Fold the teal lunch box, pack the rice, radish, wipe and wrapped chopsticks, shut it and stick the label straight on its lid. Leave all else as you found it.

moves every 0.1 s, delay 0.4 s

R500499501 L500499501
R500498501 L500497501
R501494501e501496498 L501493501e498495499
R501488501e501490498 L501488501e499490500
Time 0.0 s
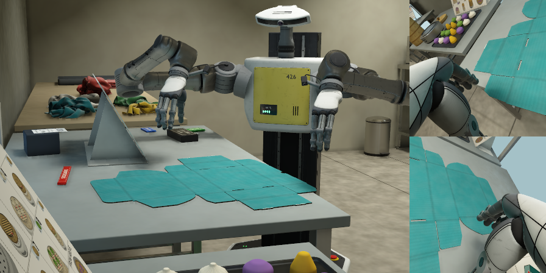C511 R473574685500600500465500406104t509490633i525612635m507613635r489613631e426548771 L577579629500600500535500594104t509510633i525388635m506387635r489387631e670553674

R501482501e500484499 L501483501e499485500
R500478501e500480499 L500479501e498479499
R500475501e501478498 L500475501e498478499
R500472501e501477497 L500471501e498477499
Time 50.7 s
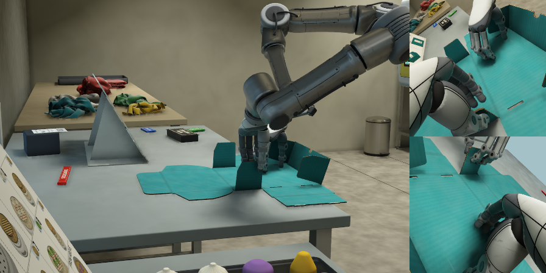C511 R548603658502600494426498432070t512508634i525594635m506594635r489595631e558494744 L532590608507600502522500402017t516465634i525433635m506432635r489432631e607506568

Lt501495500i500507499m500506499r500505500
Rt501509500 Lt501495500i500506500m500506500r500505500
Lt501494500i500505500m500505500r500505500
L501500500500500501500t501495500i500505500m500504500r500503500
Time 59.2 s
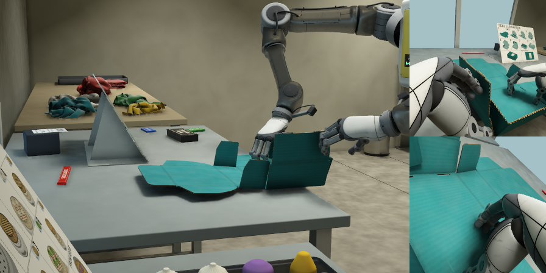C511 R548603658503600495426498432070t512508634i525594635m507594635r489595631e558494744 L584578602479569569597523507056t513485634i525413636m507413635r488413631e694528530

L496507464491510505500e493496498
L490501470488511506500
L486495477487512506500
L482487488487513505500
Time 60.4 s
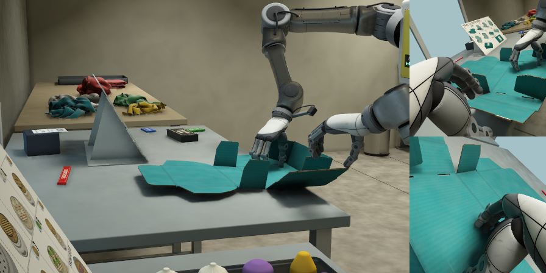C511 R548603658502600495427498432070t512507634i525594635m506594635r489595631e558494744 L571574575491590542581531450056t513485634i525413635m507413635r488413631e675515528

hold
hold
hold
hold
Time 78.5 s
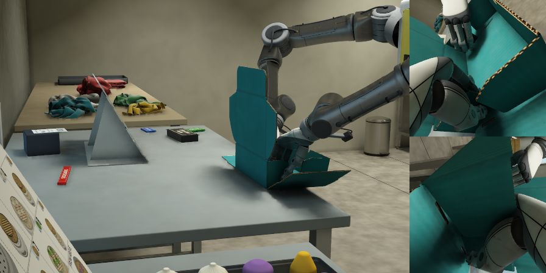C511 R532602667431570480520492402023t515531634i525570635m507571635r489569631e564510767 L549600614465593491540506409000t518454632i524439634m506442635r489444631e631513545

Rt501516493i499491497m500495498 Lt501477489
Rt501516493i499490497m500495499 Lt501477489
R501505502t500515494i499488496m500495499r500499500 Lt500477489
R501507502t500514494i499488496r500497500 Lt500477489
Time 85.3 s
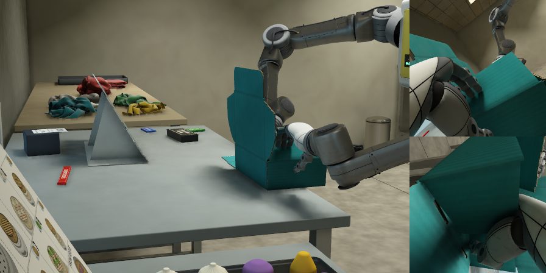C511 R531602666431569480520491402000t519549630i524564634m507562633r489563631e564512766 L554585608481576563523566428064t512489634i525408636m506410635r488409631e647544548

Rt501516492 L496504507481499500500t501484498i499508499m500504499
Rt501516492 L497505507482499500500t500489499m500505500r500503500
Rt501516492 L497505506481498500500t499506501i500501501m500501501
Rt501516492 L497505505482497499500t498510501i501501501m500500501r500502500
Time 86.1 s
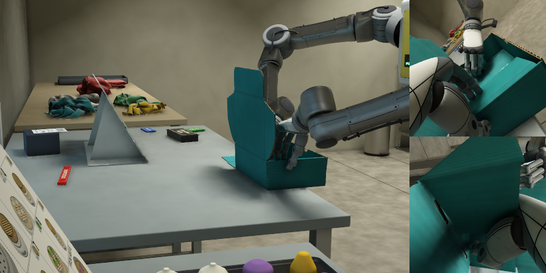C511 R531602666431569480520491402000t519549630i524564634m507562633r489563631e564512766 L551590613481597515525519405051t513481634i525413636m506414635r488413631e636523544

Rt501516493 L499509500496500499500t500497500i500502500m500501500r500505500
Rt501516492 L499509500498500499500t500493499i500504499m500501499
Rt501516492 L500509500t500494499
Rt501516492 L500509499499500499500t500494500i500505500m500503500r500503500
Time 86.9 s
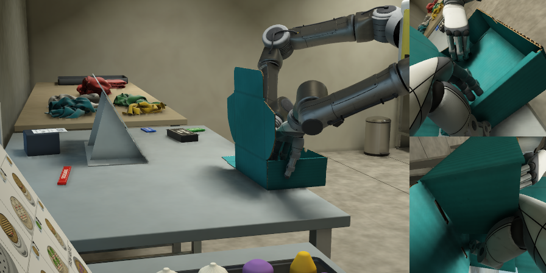C511 R531602666431569480520491402000t519549630i524564634m507562633r489563631e564512766 L550597613483599496527500404041t514476633i525419635m506418635r488421631e628516548

Rt501516492 L500505497t500497500i499504500m500503500r500503500
Rt501516492 L500504497t500497499i499505499m500503499r500503500
Rt501516492 L500503496t500497499i500505499m500503500r500503500
Rt501516492 L500502495500500499500t500496499i500505499m500503500r500503500
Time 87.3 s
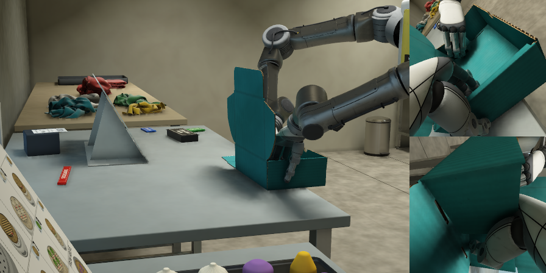C511 R531602666431569479520491402000t519549630i524564634m507562633r489563631e564512766 L550599612484599495527500404033t515471634i525422635m506422635r488425631e629518548

Rt501516492 L500501494t500496499i500505499
Rt501516493 Lt500495499i499506499m500503499
Rt501516493 L500502496t500495499i499507499m500504499r500503499
Rt501516492 Lt499495499i499508499
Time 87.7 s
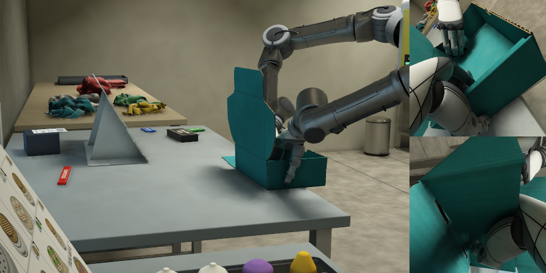C511 R531602666431569479520491402000t519550630i524564634m507562633r489563631e564512766 L550600611484599496527500404028t516468633i525424635m506424635r488427632e629519548

Rt501516492 Lt499495499i499509499m500505499
Rt501516492m499497499 Lt499494498i499510498
Rt501515492 Lt500493498i499511498m500506499
Rt501515492 Lt500492498
Rt501515493 Lt500491497i499512497m500506498
Rt501516493 L500502496t500490497m500507498r500504499
Rt501516493 Lt500489497i499513497
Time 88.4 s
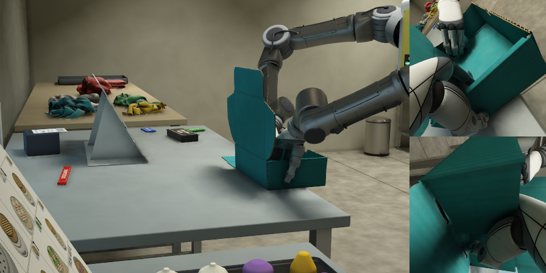C511 R531602666431569479520491402000t519550630i524564634m506562633r489563631e564512766 L550600611484599496527500404023t516463632i525424635m506425635r488427632e630519548

Rt501516493 Lt500488496i499513497
Rt501516493 Lt500488496i499514497m500507498
Rt501516492 Lt500487495i498515496m500508498
Rt501516492 Lt500486495
Rt501516492 Lt500485494i498516495m499508497r500505499
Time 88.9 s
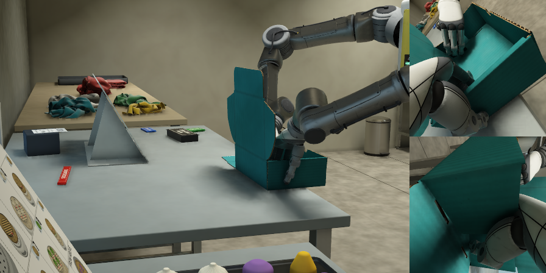C511 R531602666431569479520491402000t519550630i524564634m506562633r489563631e564512766 L550600611484599496527501404022t517463632i525425635m507425635r488427632e630519548

Rt501515493 Lt500484494m499509497
Rt501515493 Lt500483493i499517495
Rt501515493 Lt501481492i498518495m500510497r500505499
Rt501516492 Lt501480492i498518495
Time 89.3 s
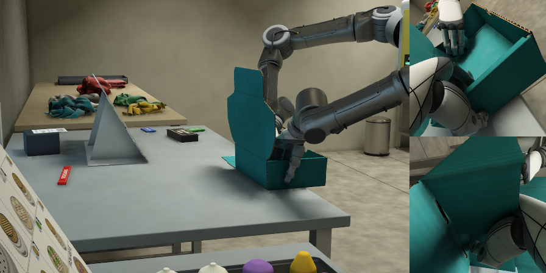C511 R531602666431569479520491402000t519550630i524564634m506562633r489563631e564512766 L550600611484599496527501404021t517462632i525425635m507425635r488427632e630519548

Rt501516492 Lt501480492r500504499
Rt501516493 Lt501480492m500508498r500504499
Rt501516493 Lt500480492
Rt501516492 Lt500481493i499515496
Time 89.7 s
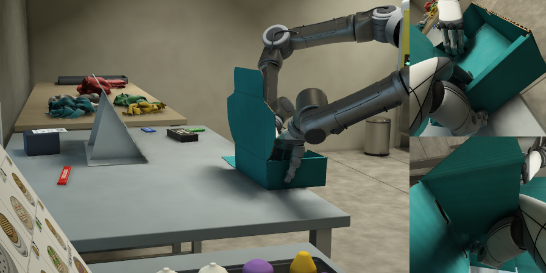C511 R531602666431569479520491402000t519550630i524564634m506562633r489563631e564512766 L550600610484599496527500404016t517461631i525428634m506429634r488430631e630519547

Rt501516492 Lt500481492m499507498r500503500
Rt501516492 Lt500481492i498514496
Rt501516492 Lt500481492i498513496m500506499r500502500
Rt501516492 Lt500480492r500503499
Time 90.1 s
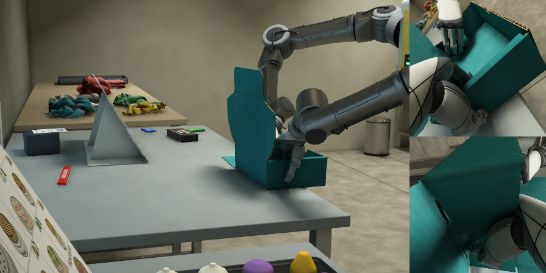C511 R531602666431569480520491402000t519550630i524564634m506562633r489563631e564512766 L550600610484599496527500404010t517458631i524432634m507432634r488432631e630519547

Rt501516493 Lt500480492i498512496m500505499
Rt501516493 Lt500479491i498513495m500506498
Rt501516492 Lt500479491
Rt501516492 Lt500478491i498514495m500507498
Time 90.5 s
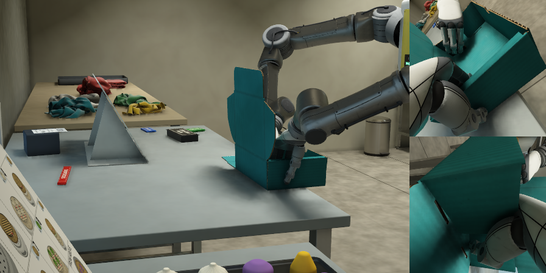C511 R531602666431569480520491402000t519550630i524564634m506562633r489563631e564512766 L550600609484599496527500404004t518456631i525436634m506435634r489435631e630519547

Rt501516492 Lt499478490
Rt501516492 Lt499478490
Rt501516493 Lt499478490
Rt501516493 L500502501499500503500t499478490i499513495
Rt501516492 L501503502498500508500t499478490
Rt501516492 L502504502496500513500t499478490
Rt501516492 L502505502495500516500t499478490
Rt501516492 L502506502495500518500t499478490
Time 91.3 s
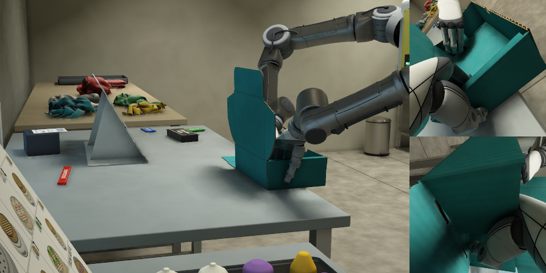C511 R531602666431569480520491402000t519550630i524564634m506562633r489563631e564512766 L550600609484599495527500404004t518456632i524437634m507436635r488435630e630519547

Rt501516492 L502508502495500518500t499478490
Rt501516493 L502508502495500517500t498478490e497488499
Rt501516493 L503508504496501515500t498478490e505506498
Rt501516492 L502508504496501513500t498478490i498512496e522535495
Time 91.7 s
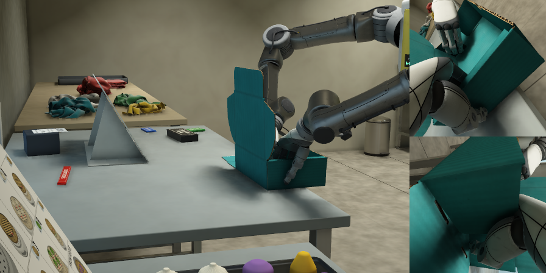C511 R531602666431569480520491402000t519550630i524564634m506562633r489563631e564512766 L550600609464593490527500404004t518457632i525437634m507436635r488435630e634516543

Rt501516492 L502509502496500514500t498476489i498510496m499505497
Rt501516492 L502509501495499515500t498478491i498509497m499504498
Rt501516492 L501509500495499513500t502478490i498512495m500505497r500501500
R500512502t501516492 L500510499496500511500t502478491i498511496
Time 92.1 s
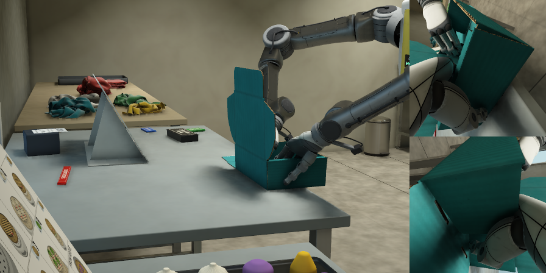C511 R531602666431569480520491402000t519550630i524564634m506562633r489563631e564512766 L551601610442580485526501404004t517458632i525438634m507437635r488436630e639519541

Rt501516493 L500511499t501484494i499507497m500503499r500500501
Rt501516493 L500511499498502508500t501488496i499505498m500501499
Rt501516492 Lt500494498i500502499m500501499
Rt501516492 Lt500499500i501500500m500500499r500500499
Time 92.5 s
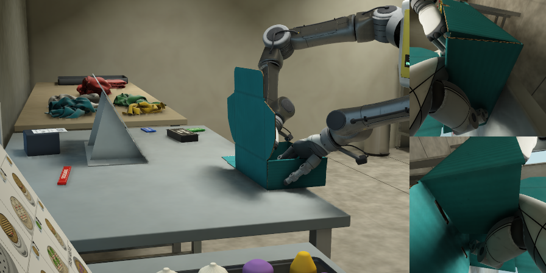C511 R531602666430569480520491402000t519550630i524564634m506562633r489563631e564513766 L551601610432570480529500404004t517459633i524439634m506438634r489437630e648533541

Rt501516492 Lt500500499i500499500m500499500r500499499
Rt501516492
Rt501516492 Lt500499499i500499500m500498500r500498500
Rt501516493 Lt500499499i500498500m500498500r500498500
Rt501516493 Li500499500r500499500
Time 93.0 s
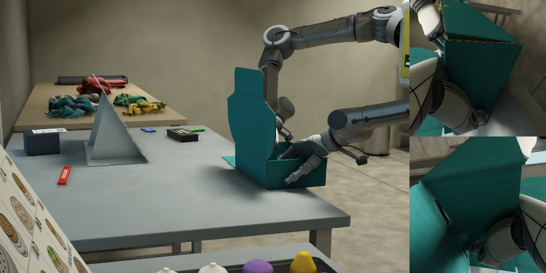C511 R531602666431569480520491402000t519550630i524564634m506562633r489563631e564513766 L551601610431570480529500404007t517461633i525438634m507438633r489437630e648533541

Rt501516492
Rt501516492 Li500501500
Rt501516492
Rt501516492 Lt500498500
Rt501515492
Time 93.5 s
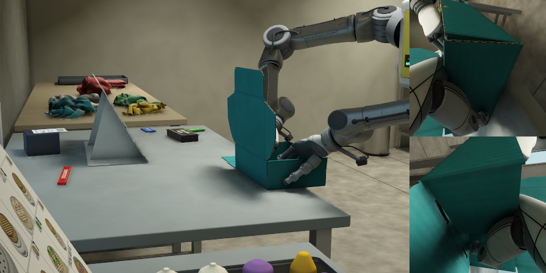C511 R531602666431569479520491402000t519550630i524564634m506562633r489563631e564513766 L551601610431569480528500404010t516463633i524437634m507435634r488434630e648533541

Rt501515493 Lt500499500i500498500m500498500r500499500
Rt501515493 L500510498498501505500
Rt500514493i499488496 L500507497499501501500e498498500
Rt500514493 L499504497501501498500t499504500i500495501m500496501r500496501e490485499
Rt500514493 L498501498502501496500t499504501i500497501m500498501r500497501
Rt500514494m500498499 L498497498502501494500t499508501i500493501m500495501r500494501
Rt500514494 L498495499503501492500t499504501i500497501m500498501r500498501
Rt500514493 L498495500503501490500t499506501i500494501m500495501r500495500e476464505
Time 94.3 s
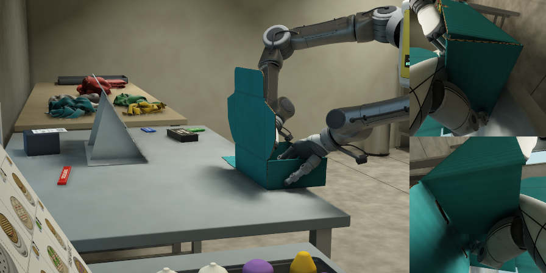C511 R531603666431569480520491402000t519549630i523564634m506561633r489563631e564512766 L551601610435573480528499404013t516463633i525435634m507433634r488433630e645529541

Rt500514493 L497496498503500489500t500501500i500499500m500499500r500499500e487484504
Rt500514493 L497498499503500488500t499504500i500496500m500496500r500496500
R500511502t500514494 L498499500504500487500t500499500i500501500m500501500r500501500
Rt500514494 L498499501504500488500t499503500i500497500m500497500r500497500
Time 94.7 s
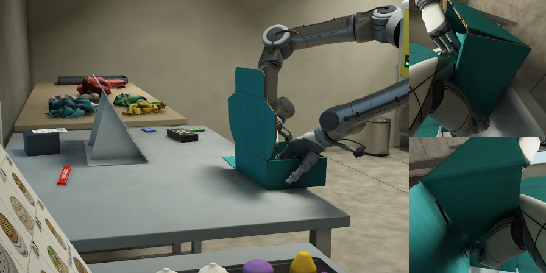C511 R532603666431569480520491402000t519549630i523564634m506561633r489563631e564512766 L551600610444582484527500404026t515470634i525428636m507428635r488428631e636515542

Rt500514494 L498500501504500488500t500501500i500499500m499500500r500499500
Rt500514494 L498500501504500488500t499504500i500496500m500496500r500496500
Rt500514494 L498500500504500488500t500501500i500499500m500499500r501500500
R500510503t500514493 L498500500503500487500t499503500i500497500m500496500r500497500
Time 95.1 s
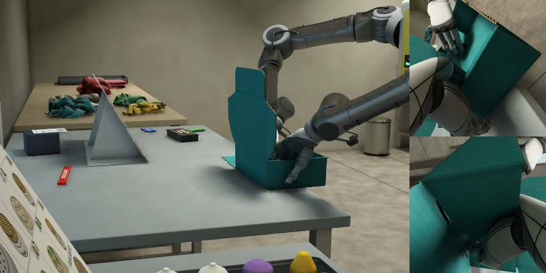C511 R532603666431569480520491402000t519549630i523564634m506561633r489563631e564512766 L550600609461591489527500404029t515472634i525426636m507426635r488426631e635517543

R500509503t500513494i500489496 L498501500503500487500t500501500i501500500m500499500r500499500
R500508503t500511495i500490497m500499500 L500501504503499487500t499504500i500497500m500497500r500496500
R500506503t500509496i500491497 L504502508502499487500t500501500i500499500m500501500r500499500
R500504503501500501500t499504499i501494499m500501501 L507503511501500487500t499503500i500496500m500497500r500497500
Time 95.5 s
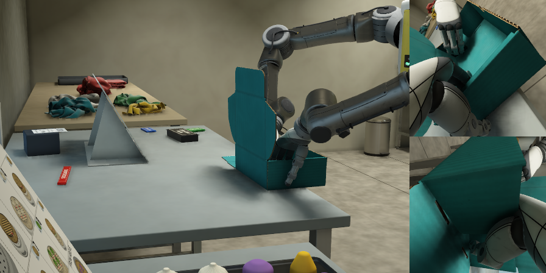C511 R532603666431569480520491402000t519549630i523564634m506561633r489563631e564512766 L550600609479598494527500404036t514475634i525423636m506423635r489423631e632520546

R500502503t499500500i501496499m500501500 L509505512501500489500t499506500i500494500m500494500r500494500
R501500503i500498500 L508508509500500492500t499509500i500491500m500490500r500491500
R501498503501499500500i499499500m500499500 L504510504t499508500i500492500m500492500r500492500
R501493503501499498500i499500500m500499500r500501500 L503510501500500499500m500493501
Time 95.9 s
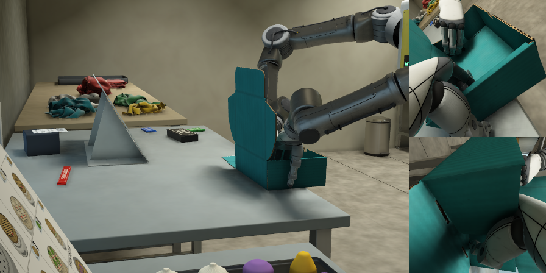C511 R531602667431569480520491402000t519549630i523565634m506562634r489563631e564512766 L552601612499600498527498404040t514478634i525421636m506421635r489420631e627520550

R501486502501500496500 L503511501i500493500m500492501
R501478502502501492500t500500499i500500499m500500499e497474500 Lm500491502
R502471503502501488500t500501499e497465500 Li501491501m501490502
R503466504502503486500t500497500i500503500m500504500r500504500e499462504 L502510501i501490501m501489503
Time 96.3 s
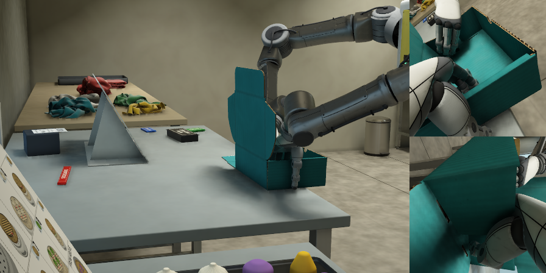C511 R532601668432571480521492402000t518548630i523565635m506563634r489563631e565510767 L554603615505600499527498404054t512487634i525416635m506416634r489411631e625522552

R504464505501506484500t499495501i501502500m500503500r500503500e502463505 Li501489501m501488503
R505467506498508484500t498490502i501505501m500506501r500506500e504470507 Li501489501m501488503
R504474509495510485500t498491503m500502501e507483514 Li501488501m501487503
R503483513492510487500t498489503i501507501m500505501r500506500e511504525 Li501488500m501486503
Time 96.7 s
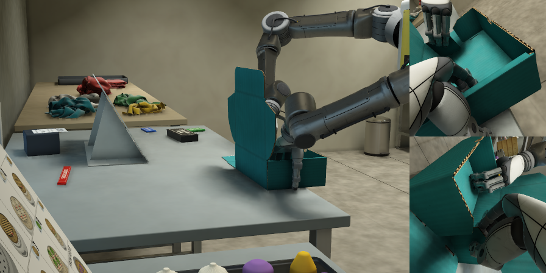C511 R533590669444581484517492402002t518547630i523566634m506564633r489564631e564496769 L554603614505600500527499404056t512487634i525415635m506415634r489410631e625522552

R504491517490510489500t499493502i501504501m500502501r500502500e516522536 Li500489500
R504496520488511490500t499492501i501506500m501505501r500504500e520532540 Lm500489503
R504497520487511490500t499497500i501501500m501501500r499500500 Li500498500
R503497519487511490500t499495500i500504500m500504500r500503500 Li500501500m500489504
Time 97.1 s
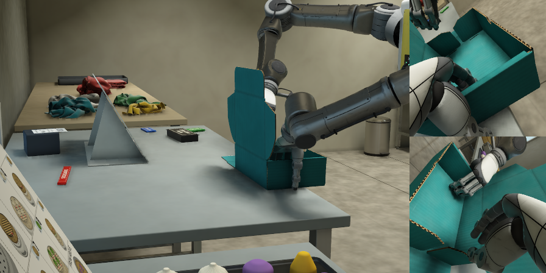C511 R536579673461591484500483401018t516536633i524572635m506569635r489571631e567488776 L554603614505600501527499404061t512487634i525409636m507411634r489410631e625523552

R503497519488511491500t500498500i500501500m500501500r500501500 Li500503500m500488504
R504498519488511491500t499495500i500505500m500505500r500504500 Li500505500
R504498519487511491500t500498500i500502500m500502500r500502500 Li500506500
R504498520487511491500t499495500i500504500m500505500r500505500 Li500505500
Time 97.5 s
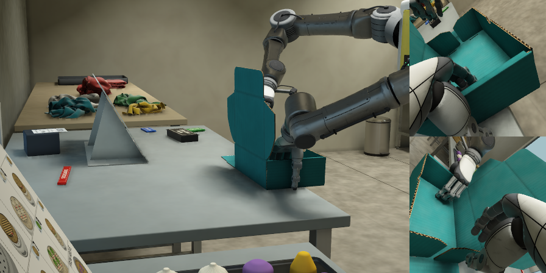C511 R538577681472592473480467408029t515529634i525576635m507573635r488573631e577500792 L554603615504600500527499404065t512488634i525402635m507411634r489410631e625523552

R504498520488511491500t500498500i500501500m500502500r500502500 Li500504500m500488504
R505501521488511490500t499495500i500505500m500504500r500505500 Li500503500
R506505523488511490500t500498500i500502500m500501500r500501500 Li500503500
R508513530489511489500t499495500i500505500m500504500r500504500 Li500501500m500488504
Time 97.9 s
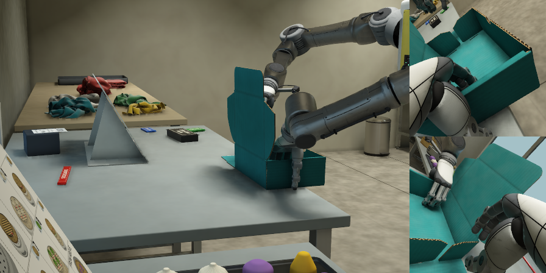C511 R540575689480590460461455420037t514525634i525580635m507577635r489577631e590514805 L554603615504600501527499404062t512488634i525408635m507411634r489410631e626523552

R510522537491511487500t500498500i500501500m500502500r500501500
R511528541492511486500t499496500i500504500m500505500r500505500 Li500499500
R512531543493510486500t500499500i500501500m500501500r500502500 Lm500487504
R513532544493510486500t499496500i500503500m500503500r500504500
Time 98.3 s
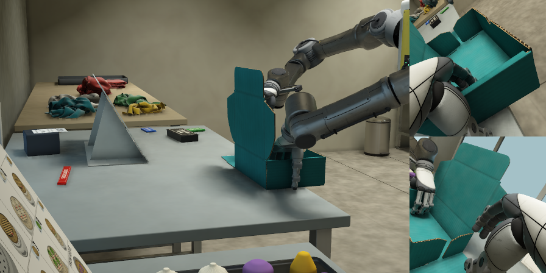C511 R543576699486585448441451436045t514521634i525584635m507581635r489581631e607527814 L554603615504600501527499404060t512488634i525411635m507411634r489410631e626523552

R512532544493510486500t500498500i500499500m500501500r500501500 Lm500487504
R512530540493510487500t500497500i500501500m500503500r500502500
R510527535494509488500i500499500
R507518524497506492500m500501500
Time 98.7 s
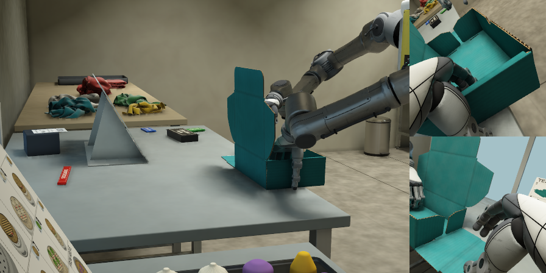C511 R549588717496580440423459451052t513518634i525587635m507584635r489585631e627537820 L554603615504600501527499404060t512488634i525411635m506411635r489410631e625523552

R503507509r500501500
R501502501
hold
hold
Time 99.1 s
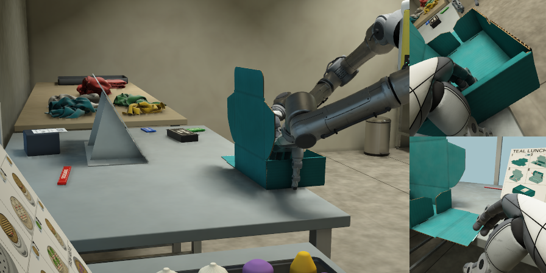C511 R553598732501574433412469464055t513515634i525587635m507587635r489587631e640542822 L554603615504600501527499404060t512488634i525411635m506411635r489410631e625523552

hold
hold
R499500499
Lm500486504
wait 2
R498516499498500498500
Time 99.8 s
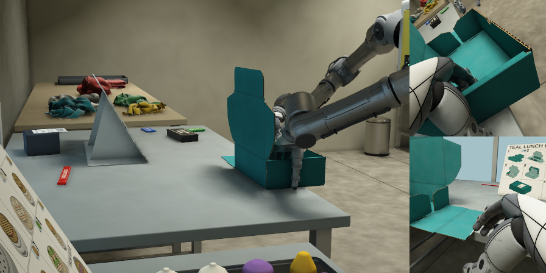C511 R553599732501575434412470465055t513515634i525587635m507587635r489587631e640542822 L554603615504600501527500404060t512488634i525411635m506411635r489410631e625523552

R496533498496501496500
R495539496495501496500e502536478
R497537492495501497500e502534477 Lm500486503
R501525484497501498500e499524483 Lm500485503
R504513478e498515489
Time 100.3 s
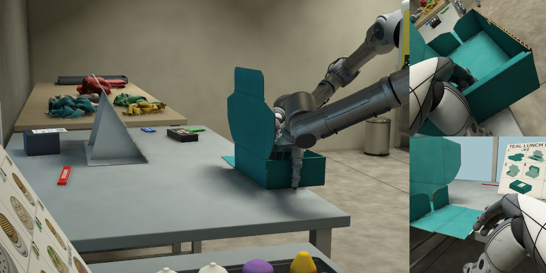C511 R553604732503573432411471465055t513515634i525587635m507587635r489587631e640547819 L554603615504600501527500404061t512488634i525411635m506411635r489410631e625523552

R505505478e498509492
R504499483
R502481490
R501463495
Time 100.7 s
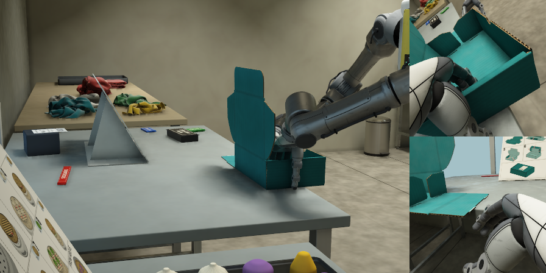C511 R552617727505568427409473468055t513515634i525587635m507587635r489587631e640559811 L554603615504600501527500404060t512488634i525411635m507411635r489410631e625523552

R502455495501500498500 Lm500485503
R503454492500499497500
R503455485500498497500
R505456478500498497500
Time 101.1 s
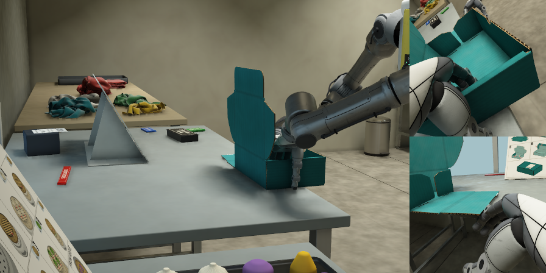C511 R553612721504569428409473468055t513515634i525586635m507587635r489587631e638555814 L554603615504600501527500404061t512488634i525411635m507411635r489410631e625523552

R507461471500496497500i500501500
R509466465500495498500
R510472460500494501500
R510479461500493502500i501501500 Lm500484503
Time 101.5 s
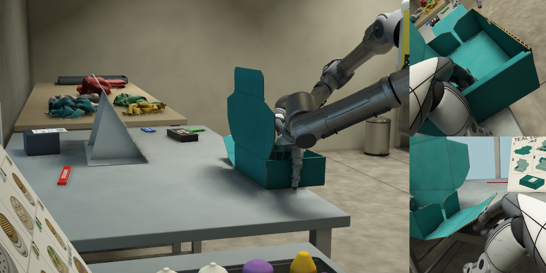C511 R555593716508569428409477467055t513515634i525586635m507587635r489587631e629538820 L554603615504600501527500404061t512488634i525411635m506411635r489410631e626523552

R505491480499495501500
R498502504499497501500
R492512525500496501500
R488519536500495502500
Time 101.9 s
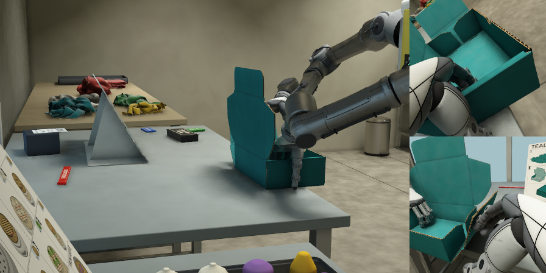C511 R559579700514569429411478460055t513515634i524587635m507587635r489587631e615529818 L554603615504600501527500404061t512488634i525411635m507411635r489410631e625523552

R486525538499494503500e519518502
R484530535498493505500
R480533529498492507500
R475531521499491508500
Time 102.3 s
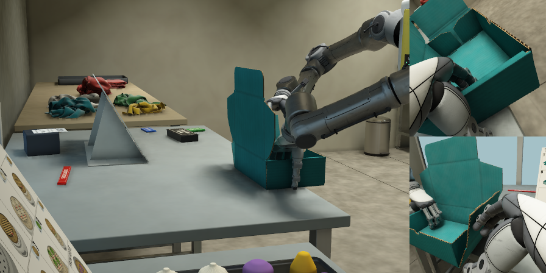C511 R558581704517569430414476455056t513515634i525587635m507587635r489587631e619530819 L554603615504600501527500404061t512488634i525411635m506410635r489410631e626523552

R465522511499491508500
R457513504500492508500
R457506499501493508500
R463504498501494507500
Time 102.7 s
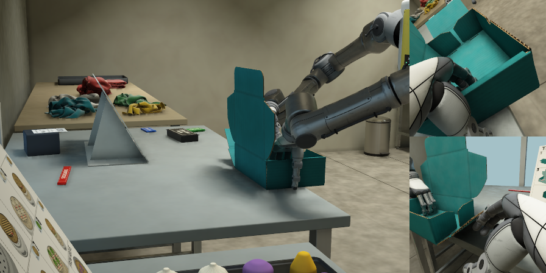C511 R551592717519569430421469447056t513515634i525587635m507587635r489587631e623539817 L554603615504600501527500404061t512488634i525411635m506410635r489410631e626523552

R478502499501497504500
hold
Rt501504500
Rt501505500
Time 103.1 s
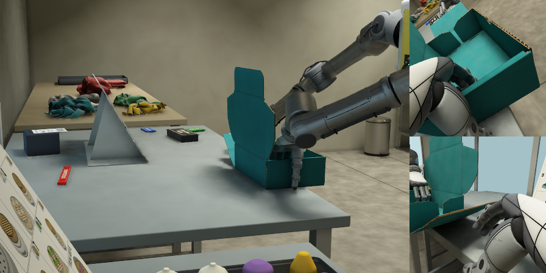C511 R532600720519571432434458438056t513515634i525587635m507587635r489587631e608548804 L554603615504600501527500404061t512488634i525411635m507410635r489410631e626523552

R496501501t501506500 Lm501486503
R498496500500498503500t501507500
R499491497499497505500t501508500
R500487490497493508500t502510500
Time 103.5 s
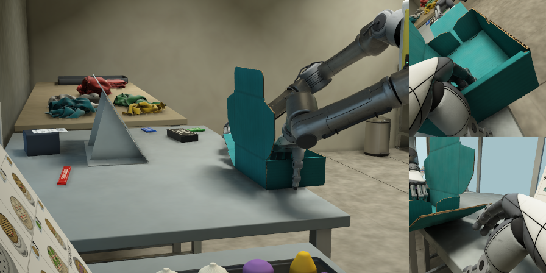C511 R530599720520571432435458437060t512511634i525587635m507587635r489587631e607547803 L554603615504600501527500404061t512488634i525411635m506409635r489410631e626523552

R501485482496490510500t502513500
R502482475495489510500t500501500
R503476471495490510500t499497500
R504475468496490510500t499496500i499499500
